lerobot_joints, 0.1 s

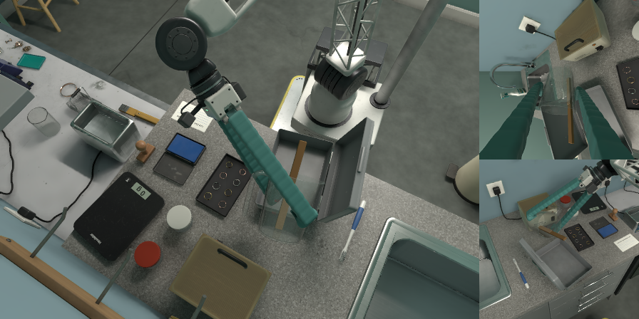R joints 27 6 103 47 80 -10, 723 -1 197, 27 67 -69, -37 -58 -72, 119. Torso joints 191. Camera 975 13 933, -38 -20 -90, -40 92 -3
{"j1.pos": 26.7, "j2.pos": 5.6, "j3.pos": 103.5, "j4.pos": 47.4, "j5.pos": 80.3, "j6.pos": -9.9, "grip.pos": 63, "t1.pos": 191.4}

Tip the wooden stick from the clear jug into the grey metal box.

{"j1.pos": 30.0, "j2.pos": 3.0, "j3.pos": 109.5, "j4.pos": 48.8, "j5.pos": 78.5, "j6.pos": -23.4, "grip.pos": 55, "t1.pos": 191.4}
